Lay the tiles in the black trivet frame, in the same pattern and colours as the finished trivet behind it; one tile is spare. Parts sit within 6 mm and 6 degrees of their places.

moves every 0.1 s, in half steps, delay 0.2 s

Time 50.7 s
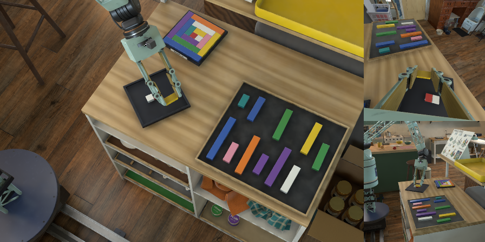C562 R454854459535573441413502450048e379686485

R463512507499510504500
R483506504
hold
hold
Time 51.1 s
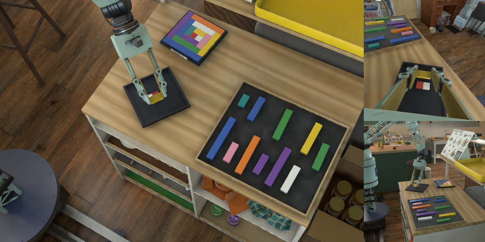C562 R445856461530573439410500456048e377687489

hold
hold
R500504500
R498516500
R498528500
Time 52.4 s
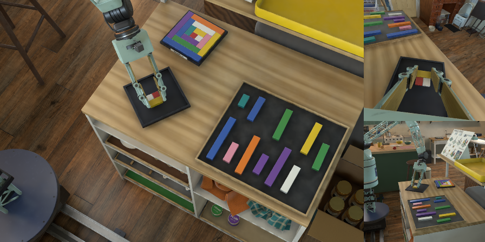C562 R444864462530573438410500457048e380693491

R500502500
hold
R500502500500500500510
R500502500500500500508
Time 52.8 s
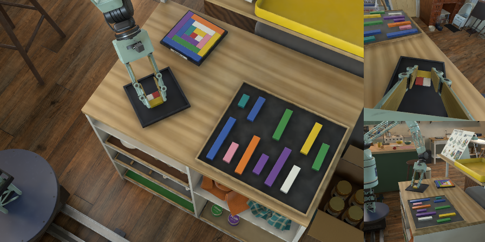C562 R444864462530573438410500456048e380694491

hold
hold
R500498500
R502480500
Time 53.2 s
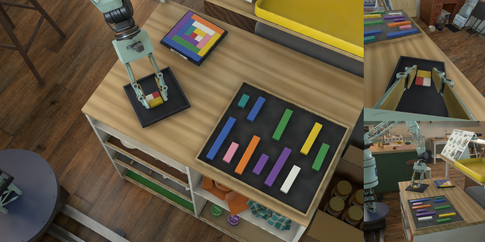C562 R444865462530573439410500456056e380694491

R508462500
R535450499502492500500
R569454497501484502505
R592464496500480500500
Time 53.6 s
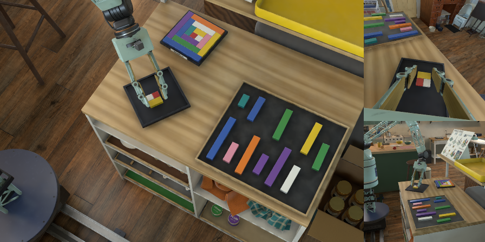C562 R446859462531573439411500455057e378688489

R601476499500478500500
R603486499500476498500
R606492498500474498500
R606496498500474498500
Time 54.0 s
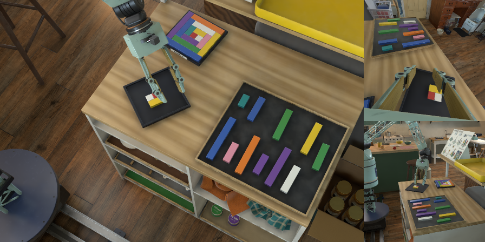C562 R466852462538574444418499443062e382687481

R606500498501474496500
R606504498501472494500
R605510500501472496500
R605514500503472497500
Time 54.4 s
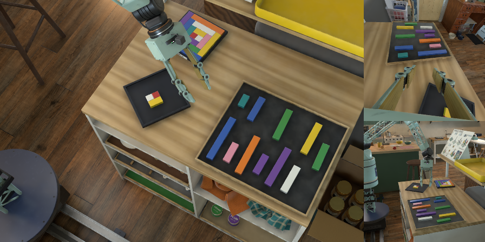C562 R486851461545575451428498431061e387691476

R605520500503472497500
R598528498503474497500
R587534499503476495500
R560534499501482494500
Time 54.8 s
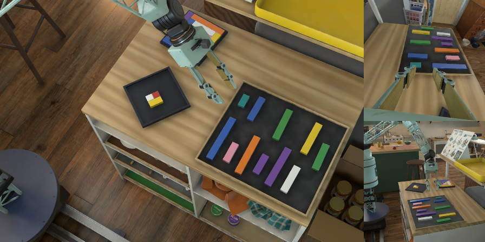C562 R512855461553575462444498418062e396702467

R533534500501488494500
R515530500501492496500
R506524500
R502514500
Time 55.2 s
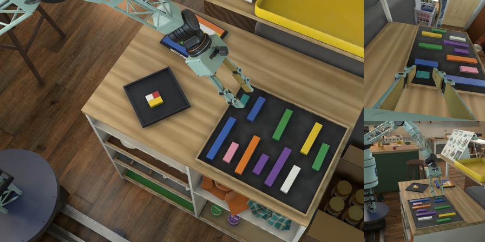C562 R523862460558575468452499412062e401710465

hold
hold
hold
R500500500500500500482
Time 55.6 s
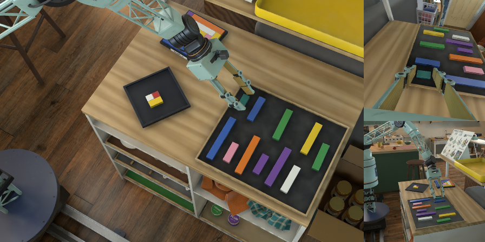C562 R524864460559575469453500412062e401711464

hold
hold
hold
hold
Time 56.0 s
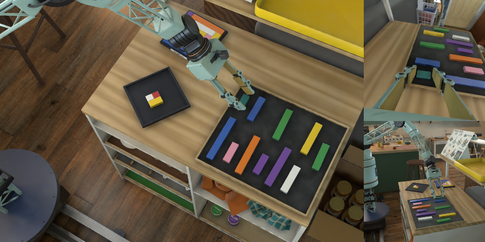C562 R524864460559575469453500412049e401711464

hold
R500498500500500500494
R498482500
R492464500500498500500
R468450504500490500500
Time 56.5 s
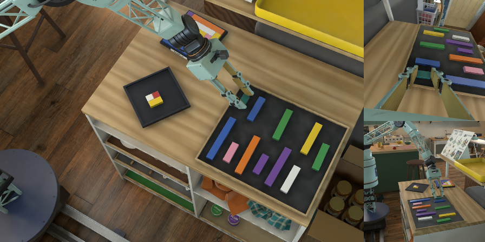C562 R524863460559574469454500411048e401710464

R445450507500480500500
R435460506501476502500
R435478504501476504500
R435490504499476504500
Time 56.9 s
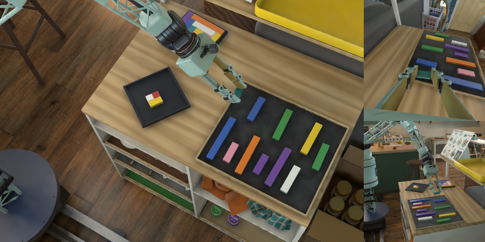C562 R515853461563573475463500407048e396699462

R435492504500476502500
R435496504501478502500
R435500504501478504500
R433500504499476504500
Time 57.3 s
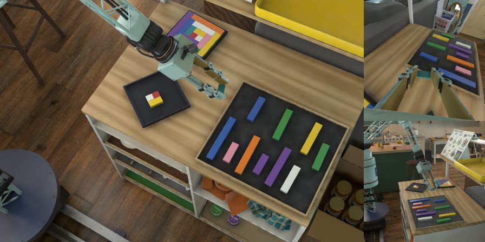C562 R501850463567573487481500402048e390686458

R431502505499474504500
R426504506501472502500
R418508508501468502500
R411512509501466502500
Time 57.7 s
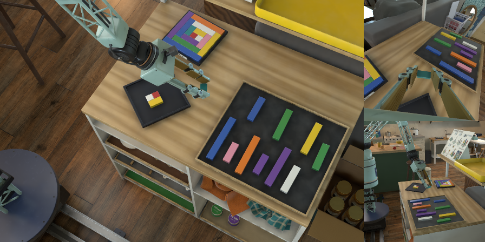C562 R484850464567574501503499400048e385678453

R409514510501464502500
R409518510501464502500
R416520508503466503500
R430522507503470505500
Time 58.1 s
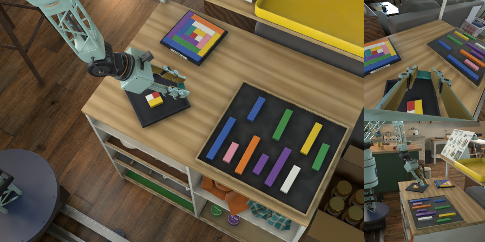C562 R464853466565574517528498404048e384675447

R453516505501478504500
R475512502501486502500
R490506500
hold
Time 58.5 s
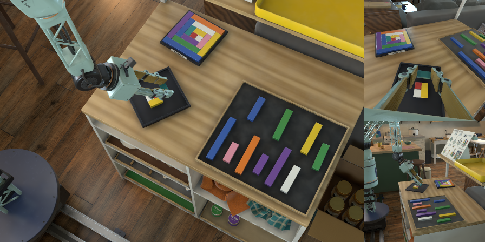C562 R452856468561574528543499410048e386676441

hold
hold
hold
hold
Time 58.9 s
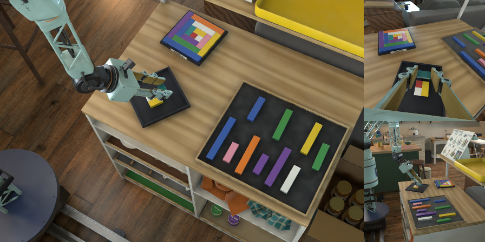C562 R452856468560575529544500410048e386676440

R502500499
hold
hold
hold
R498516501
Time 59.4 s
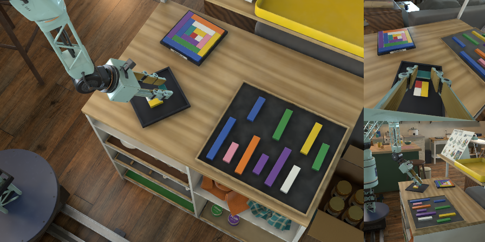C562 R452856467560575529544500410048e386676440

R498530501
R500530502
R498520500
R496514499
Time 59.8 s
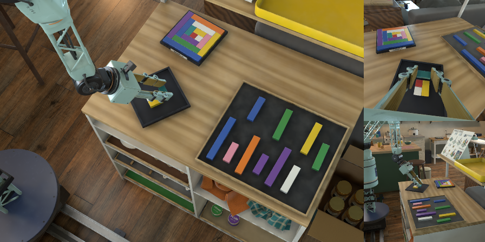C562 R452861468560574529543500410048e389681441

R496514499
R496512499
R498508500
hold
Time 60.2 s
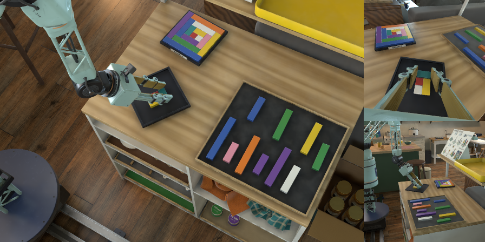C562 R451864467560574529544500410048e391683441

R500502500
hold
hold
R500502500500500500510
R500502500500500500508
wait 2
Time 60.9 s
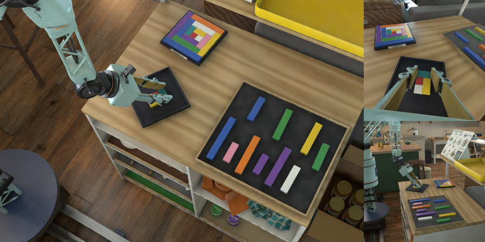C562 R451864467560574529544500410048e392684441

hold
hold
R500490498
R503470497
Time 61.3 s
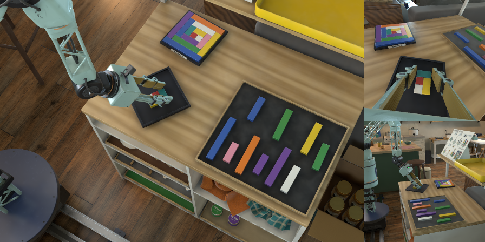C562 R451865467560574529544500410056e392684441

R518456486500506500500
R544452466500514500500
R565458446500522500530
R576470437500528500500
